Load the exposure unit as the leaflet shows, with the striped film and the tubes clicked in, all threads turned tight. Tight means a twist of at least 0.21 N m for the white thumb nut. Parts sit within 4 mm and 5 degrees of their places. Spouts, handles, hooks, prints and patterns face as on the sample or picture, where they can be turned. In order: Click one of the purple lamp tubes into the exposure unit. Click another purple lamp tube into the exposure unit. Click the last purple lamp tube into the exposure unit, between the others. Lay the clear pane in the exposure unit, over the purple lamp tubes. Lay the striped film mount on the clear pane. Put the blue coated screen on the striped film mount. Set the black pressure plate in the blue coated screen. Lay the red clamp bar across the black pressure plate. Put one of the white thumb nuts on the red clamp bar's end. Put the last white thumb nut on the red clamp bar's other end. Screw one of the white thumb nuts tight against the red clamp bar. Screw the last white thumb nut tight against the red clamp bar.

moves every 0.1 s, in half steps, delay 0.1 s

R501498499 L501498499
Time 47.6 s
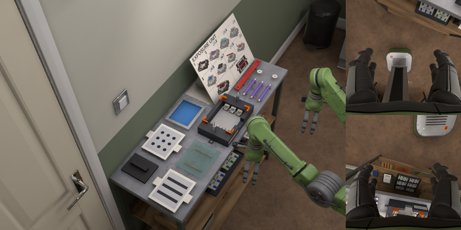C550 R626859533500600500469500405126t518426647i518574647m482574647r482426647e669823475 L555859473500600500531500595126t518574647i518426647m482426647r482574647e606812417

Lt500502499i500498499m500498499r500502499
Lt500510495i500490495m500490495r500510495
Lt500519488i500480489m500480489r500520489
R501498496 Lt500523483i500476484m500476484r500524484
Lt500518485i500481486m500481486r500519486
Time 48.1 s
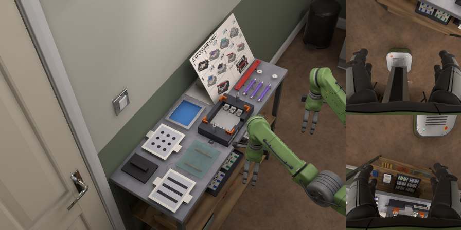C550 R626859533500600500469500405126t518426647i518574647m482574647r482426647e669823475 L555859473500600500531500595126t518592636i518409637m482409637r482591637e606812417

Lt500509491
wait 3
Rt500498499i500503499m500503499r500497499
Rt500490495i500510495m500510495r500490495
Rt500481488i500520489m500520489r500480489
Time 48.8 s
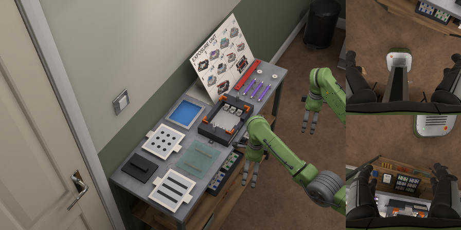C550 R626859533500600500469500405126t518425646i518575646m482575646r482425646e669823475 L555859473500600500531500595126t518600627i518400630m482400630r482600630e606812417

Rt500477483i500524484m500524484r500476484
Rt500482485i500520486m500520486r500480486
hold
hold
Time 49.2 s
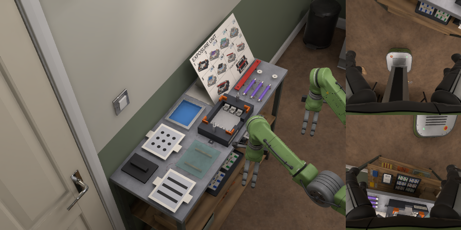C550 R626859533500600500469500405126t518402630i518597633m482597633r482403633e669823475 L555859473500600500531500595126t518600627i518400630m482400630r482600630e606812417

hold
hold
B502500499
B508500496
B517499492
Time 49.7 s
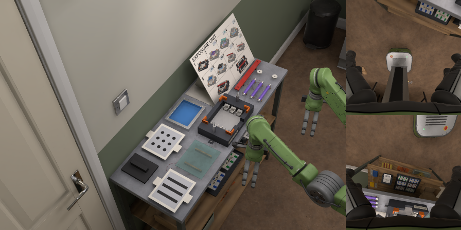C550 R626859533500600500469500405126t518399627i518602629m482602629r482398629e669823475 L555859473500600500531500595126t518600627i518400630m482400630r482600630e606812417

B525498487
L494504500 B533498483
B540497480
B546497477
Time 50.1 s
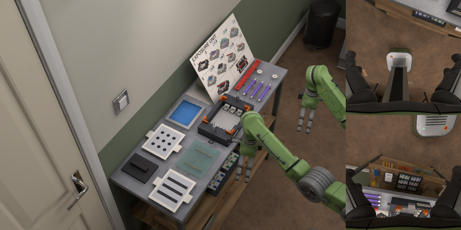C550 R621858538500600500466500406126t518399627i518602629m482602629r482398629e662823479 L549858481500600500534500594126t518600627i518400630m482400630r482600630e597812423

B550496475
B554496472
B557495471
L501498498 B558496471
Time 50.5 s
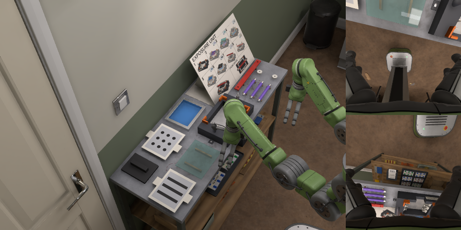C550 R609859552500600500458500409126t518399627i518602629m482602629r482398629e643823491 L532859501500600500542500591126t518600627i518400630m482400630r482600630e573812442

B557496471
B556496471
B554495473
B550496475
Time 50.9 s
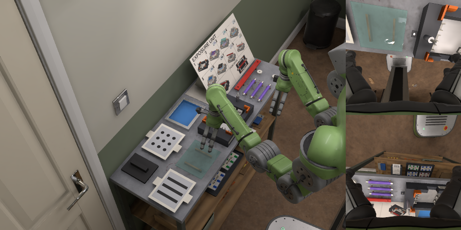C550 R598859567500600500451500413126t518399627i518602629m482602629r482398629e628823503 L517859522500600500549500587126t518600627i518400630m482400630r482600630e553812459

B545497477
B539498480
B533498483
B525498487
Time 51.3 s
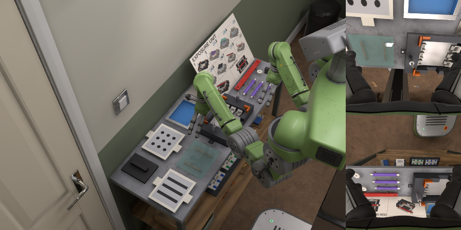C550 R591859579500600500445500416126t518399627i518602629m482602629r482398629e617823512 L507859540500600500555500584126t518600627i518400630m482400630r482600630e540812473

B516499492
B508499496
hold
hold
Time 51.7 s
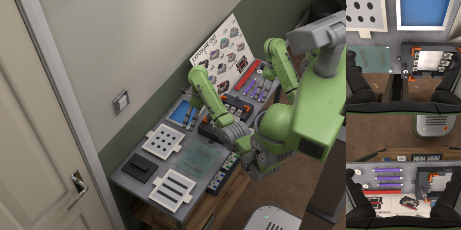C550 R589859583500600500443500418126t518399627i518602629m482602629r482398629e614823514 L504859546500600500557500582126t518600627i518400630m482400630r482600630e537812477

hold
hold
hold
hold
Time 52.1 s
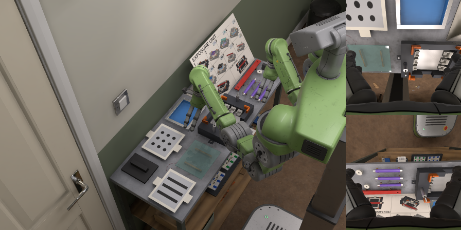C550 R589859582500600500443500418126t518399627i518602629m482602629r482398629e614823515 L505859545500600500557500582126t518600627i518400630m482400630r482600630e537812477

hold
hold
hold
R502498496
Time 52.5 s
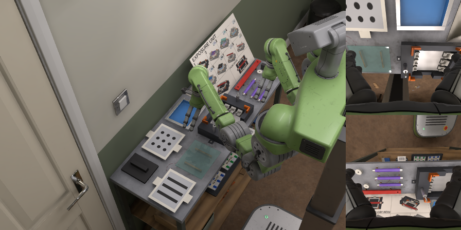C550 R589859583500600500443500418126t518399627i518602629m482602629r482398629e614823515 L505859545500600500557500582126t518600627i518400630m482400630r482600630e537812477

R501498498500502500500t500504503i500495503m500495503r500505503 L500498496500498500500t500495504i500505503m500505503r500495503
R499500502500508500500t500510508i500489506m500489506r500511506 L498500490500492500500t500490509i500511507m500511507r500489507
R499502506500518500500t500512510i500488508m500488508r500512508 L496500480500482500500t500487510i500513508m500513508r500487508
R501504512500534500500t500512510i500488508m500488508r500512508e495500513 L497502467500466500500t500488509i500512508m500512508r500488508
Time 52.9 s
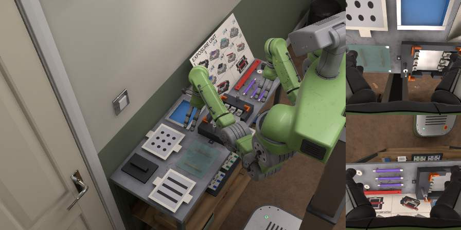C550 R589859583500600500440500420126t518405632i518595633m482595633r482405633e614823516 L505859544500600500553500585126t518594633i518407635m482407635r482593634e537813476

R502506519500548500500t500511509i500489508m500489508r500511508e494498517 L495502453500452500500t500490507i500507504m500507504r500493504
R501510525502560501500t500512508i500489507m500489507r500511507e494498521 L495504439500440500500t500498502i500505503m500505503r500495503
R499514529502568501500t500512507i500487508m500487508r500513508e492500525 L494506432500430500500t500498502i500504503m500504503r500496503
R501514530501574498500t500511504i500486505m500486505r500514505e492500525 L494508428500426500500t500501500i500502501m500502501r500498501
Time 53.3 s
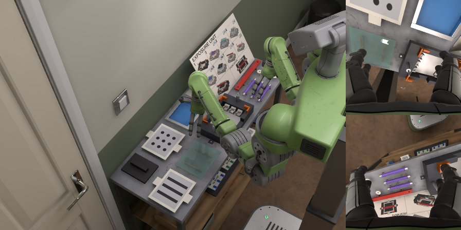C550 R589861587500600499418500442126t518418642i518584641m482584641r482416641e613823518 L504860536500600500525500597126t518583641i518416640m482416640r482584640e538817470

R501516530501576498500t500508502i500487503m500487503r500513503e492500525 L491510428500426500500t500485506i500523508m500523508r500477508
R500518531502576501500t500506500i500488501m500488501r500512501e494510526 L491512428498426499500t500498501i500501501m500501501r500499501e514514451
R500520531502574501500t500503500i500489500m500489500r500511500 L493514429498426499500t500487504i500519506m500519506r500481506e517504448
R502522532502572501500t500503500i500488500m500488500r500512500e495512518 L493518429498426499500t500504499i500492498m500492498r500508498e515514452
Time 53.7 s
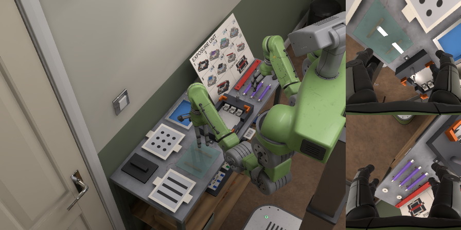C550 R589865595500600499400500500119t518431647i518566647m482566647r482434647e611825526 L502862519500600501465499594126t518577644i518426645m482426645r482574645e542822456

R502526528502570501500t500505500i500488500m500488500r500512500e498502508 L493520434498430499500t500505498i500492497m500492497r500508497e515518456
R502526523503560499500t500510500i500488500m500488500r500512500 L495522444500442500500e514514462
R500524518501546498500t500511500i500488500m500488500r500512500 L496522455500454500500
R500522513500530500500t500510500i500488500m500488500r500512500 L497522470498468499500
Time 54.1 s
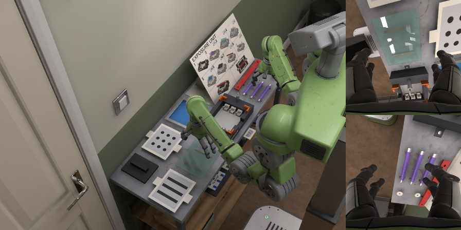C550 R589871601500600500411500545096t518439647i518551647m482551647r482449647e610826530 L500867507500600501426499567126t518581642i518420643m482420643r482580643e546826447

R500518509502520501500t500509500i500488500m500488500r500512500 L498518481498480499500
R501516503502512501500t500509500i500488500m500488500r500512500 L499516488
R501510498t500510500i500488500m500488500r500512500 L499510493499496502500
R502504496t500510500i500488500m500488500r500512500 L502506496
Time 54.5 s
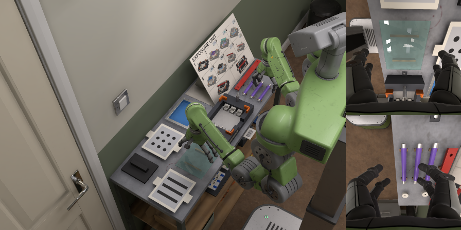C550 R589875603500600500417500556070t518451647i518537647m482537647r482463647e610828530 L500870503500600500418500557126t518582642i518419643m482419643r482581643e547828445

R502502496t500510500i500488500m500488500r500512500
R501500498t500511500i500488500m500488500r500512500
Rt500512500i500495500m500495500r500505500
Rt500512500i500495500m500495500r500505500
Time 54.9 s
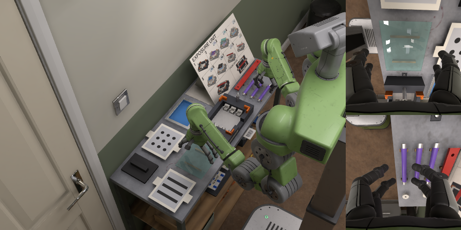C550 R589876603500600500417500556046t518462647i518525647m482525647r482475647e610829530 L500871503500600500418500557126t518582642i518419643m482419643r482581643e547829445

Rt500512500
Rt500502499i500495499m500495499r500505499
Rt500515495i500477491m500477491r500523491
R502496496t500504500i500499500m500499500r500501500 L501498494
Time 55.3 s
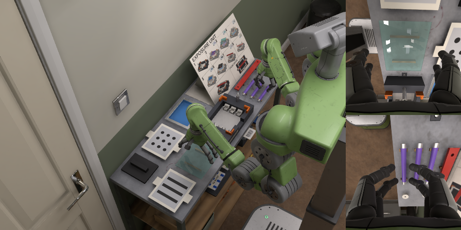C550 R589876603500600500417500556027t518475646i518518646m482518646r482482646e610829530 L500871503500600500418500557126t518582642i518419643m482419643r482581643e547829445

R501496494i500505502m500505502r500495502
Rt500498502
hold
hold
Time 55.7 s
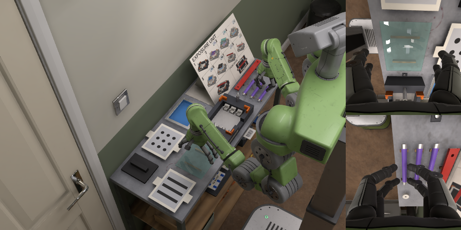C550 R589875602500600500417500556022t518480646i518518647m482518647r482482647e610829530 L500871503500600500418500557126t518582642i518419643m482419643r482581643e547829445

R499504497
R496510496
R496510496500502500500
R496508496
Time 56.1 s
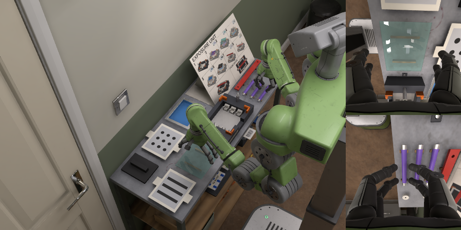C550 R588877602500600500417500556023t518481646i518519647m482519647r482481647e610829530 L500871503500600500418500557126t518582642i518419643m482419643r482581643e547829445

R498506495
R500504496
hold
hold
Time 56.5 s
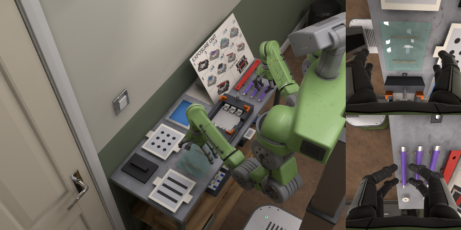C550 R588878602500600500418500557023t518481646i518519647m482519647r482481647e610830529 L500871503500600500418500557126t518582642i518419643m482419643r482581643e547829445

hold
R504498502
R505498507
R507498508
R505498507
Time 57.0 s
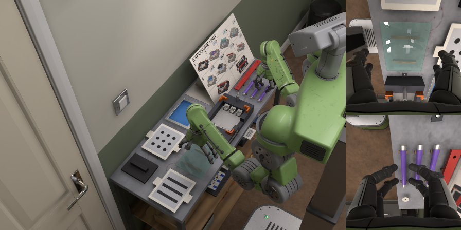C550 R589878603500600500418500557023t518481646i518519647m482519647r482481647e610830530 L500871503500600500418500557126t518582642i518419643m482419643r482581643e547829445

R504498504
R504498502
hold
hold
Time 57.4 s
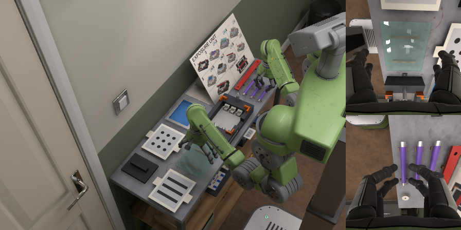C550 R589878604500600500418500557023t518481646i518519647m482519647r482481647e610830531 L500871503500600500418500557126t518582642i518419643m482419643r482581643e547829445

hold
R501506498
R501514498
R501528498
R500536500
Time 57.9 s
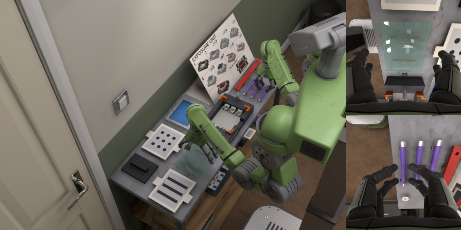C550 R590881604500600500418500557023t518481646i518519647m482519647r482481647e610831531 L500871503500600500418500557126t518582642i518419643m482419643r482581643e547829445

R501536498
R501528498
R502520496
R501514498
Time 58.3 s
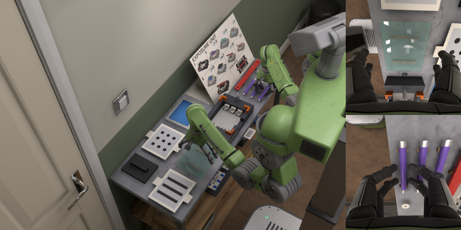C550 R590888605500600500418500557023t518481646i518519647m482519647r482481647e610833531 L500871503500600500418500557126t518582642i518419643m482419643r482581643e547829445

R501508498
hold
hold
Rt500502500i500497500m500497500r500503500
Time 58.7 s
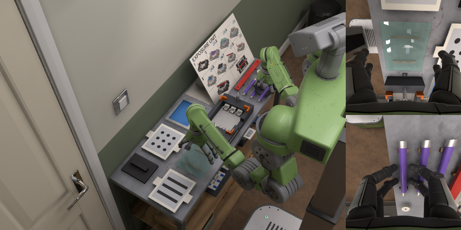C550 R590889605500600500418500557022t518481646i518519647m482519647r482481647e610833530 L500871503500600500418500557126t518582642i518419643m482419643r482581643e547829445

Rt500504500i500495500m500495500r500505500
Rt500504500i500495500m500495500
Rt500504500i500495500m500495500r500505500
Rt500504500i500495500m500495500r500505500
Rt500499500i500494500m500499500r500503500
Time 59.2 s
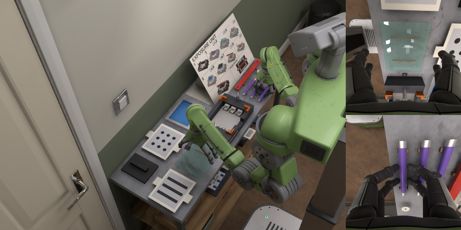C550 R590889605500600500418500557013t518485647i518515647m482515647r482485647e610833530 L500871503500600500418500557126t518582642i518419643m482419643r482581643e547829445

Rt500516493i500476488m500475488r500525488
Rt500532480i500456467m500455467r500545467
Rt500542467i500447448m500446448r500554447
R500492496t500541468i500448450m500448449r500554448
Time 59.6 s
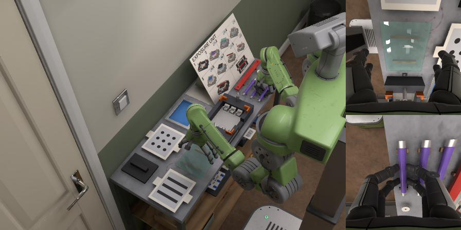C550 R590889605500600500418500557008t518487645i518511646m482512646r482487646e610833530 L500871503500600500418500557126t518582642i518419643m482419643r482581643e547829445

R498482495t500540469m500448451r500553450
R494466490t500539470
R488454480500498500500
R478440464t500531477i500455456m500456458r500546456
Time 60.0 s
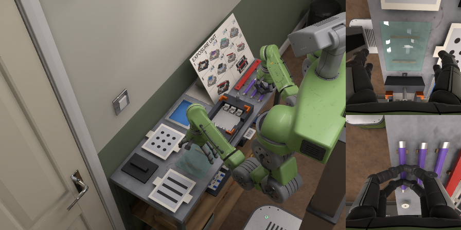C550 R588883603500600500418500557000t518497640i518505643m482503641r482495643e610832529 L500871503500600500418500557126t518582642i518419643m482419643r482581643e547829445

R465430449t500530478
R454430441t500490506i500504504m500507505r500495504
R443434435t500493506i500502504m500504505r500498504
R437440434t500495505i500501503m500503504r500499503
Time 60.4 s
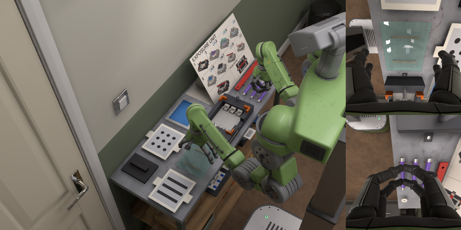C550 R579869591500600501417500556000t518491645i518506646m482506645r482492646e610828523 L500871503500600500418500557126t518582642i518419643m482419643r482581643e547829445

R430444434t500501502i500498501m500499502r500503501
R435456443t500504500m500497500r500504500
R463478468t500505500m500497500
Rt500513494i500481490m500480490r500520490
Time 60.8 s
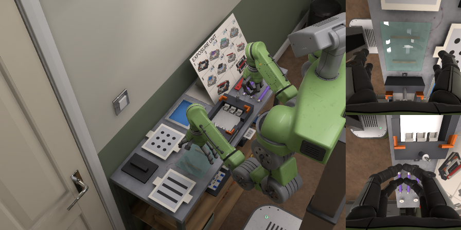C550 R567861581500600501417500556000t518492647i518506647m482507647r482493647e608824521 L500871503500600500418500557126t518582642i518419643m482419643r482581643e547829445

R501500498499500502500t500521488i500469481m500469481r500531481
Rt500514492i500479488m500478488r500522488
Rt500506497i500490495m500490495r500510495
Rt500501499i500496498m500496498r500504498
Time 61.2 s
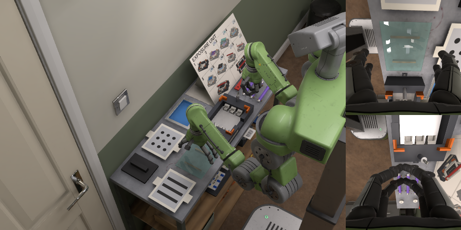C550 R567861581500600500417500556000t518494646i518504646m482505647r482495647e609824521 L500871503500600500418500557126t518582642i518419643m482419643r482581643e547829445

R507504504t500497499i500501499m500501498r500499498
R517510515t500491500i500510500m500509500r500491500
R531522531t500487500i500516500m500515500r500486500e502504510
R545534545r500487501e503506513
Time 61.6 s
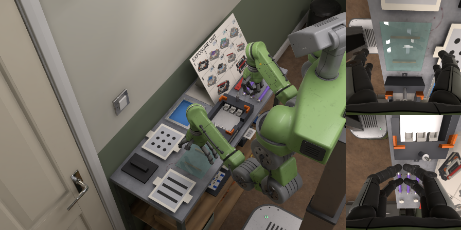C550 R570863584500600500417500556011t518485646i518512646m482512646r482487646e609825522 L500871503500600500418500557126t518582642i518419643m482419643r482581643e547829445

R558542558
R566548565m500503500r500497500
R562544563i500501500
R553538551t500501500
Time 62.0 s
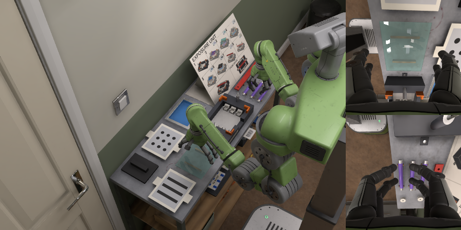C550 R581872596499600499417500556026t518479646i518521646m482521647r482480647e609827526 L500871503500600500418500557126t518582642i518419643m482419643r482581643e547829445

R537526537i500499500
R526518524m500499500r500501500
R515510514
R510504507501502498500
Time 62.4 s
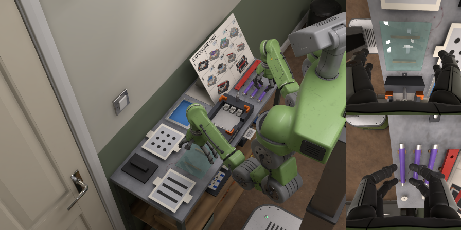C550 R588878603499600500417500556024t518480646i518520646m482520647r482480647e610829530 L500871503500600500418500557126t518582642i518419643m482419643r482581643e547829445

R507502504
hold
R503500499
hold
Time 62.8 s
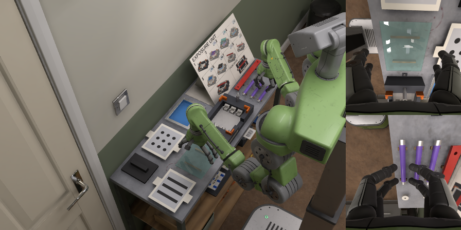C550 R589878605500600500418500557024t518480646i518520646m482520647r482481647e610829531 L500871503500600500418500557126t518582642i518419643m482419643r482581643e547829445

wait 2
R498504495
R499514493500498500500
R499528493
R498536495
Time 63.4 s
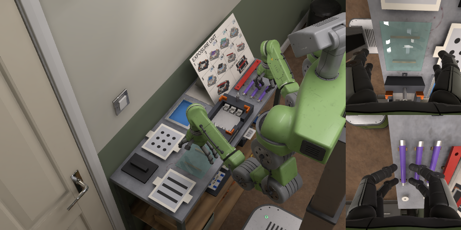C550 R589881604500600500417500556024t518480646i518520646m482520647r482481647e610831531 L500871503500600500418500557126t518582642i518419643m482419643r482581643e547829445

R498534495
R499528497502500501500
R501522498
R501516498
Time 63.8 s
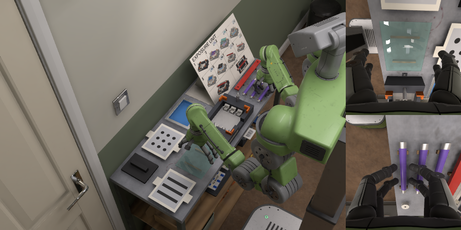C550 R589888604500600500417500556024t518480646i518520646m482520647r482481647e610833530 L500871503500600500418500557126t518582642i518419643m482419643r482581643e547829445

hold
hold
hold
R502500496t500504500i500496500m500495500r500505500
hold
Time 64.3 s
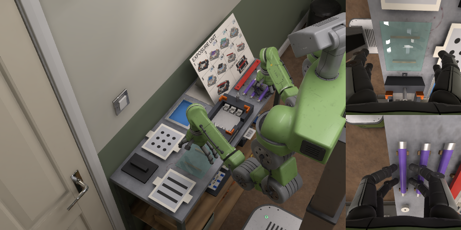C550 R589889604500600500417500556024t518480646i518520646m482520647r482481647e610834530 L500871503500600500418500557126t518582642i518419643m482419643r482581643e547829445

R501502498t500504500i500496500m500495500r500505500
Rt500504500i500496500m500495500r500505500
Rt500504500i500496500m500495500r500505500
Rt500504500i500495500m500499500r500501500
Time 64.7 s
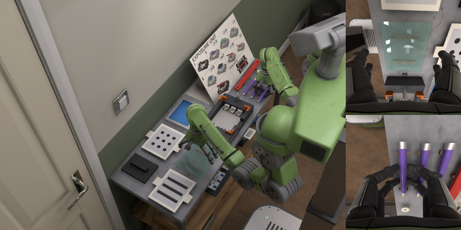C550 R589889604500600501417500556014t518485646i518515647m482515647r482485647e610834530 L500871503500600500418500557126t518582642i518419643m482419643r482581643e547829445

Rt500508496i500488495m500487494r500513494
Rt500525486i500465478m500463477r500537477
Rt500538472i500450457m500449456r500551456
Rt500541469i500448451m500447450r500553450
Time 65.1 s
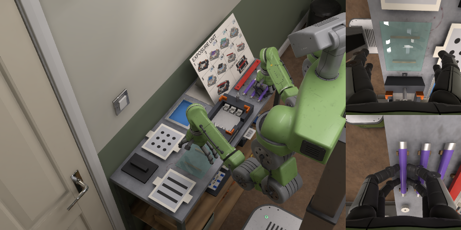C550 R589890604500600500417500556009t518488645i518513645m482512646r482487645e610834530 L500871503500600500418500557126t518582642i518419643m482419643r482581643e547829445

hold
Rt500539470r500552452
R499496497
R499490497
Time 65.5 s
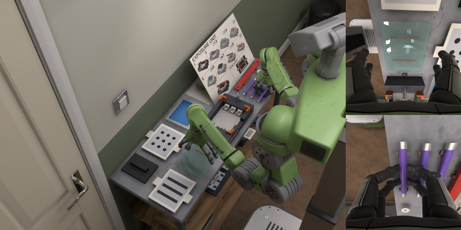C550 R589890604500600500417500556008t518489645i518513645m482512645r482488645e610834530 L500871503500600500418500557126t518582642i518419643m482419643r482581643e547829445

R501484498
R501480498
R501482498
R501486498
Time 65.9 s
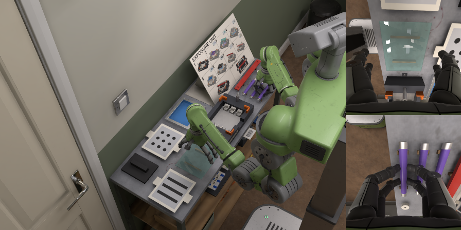C550 R589886604500600500417500556008t518489645i518513645m482512645r482488645e610833530 L500871503500600500418500557126t518582642i518419643m482419643r482581643e547829445

hold
hold
hold
R499490497
R497478492
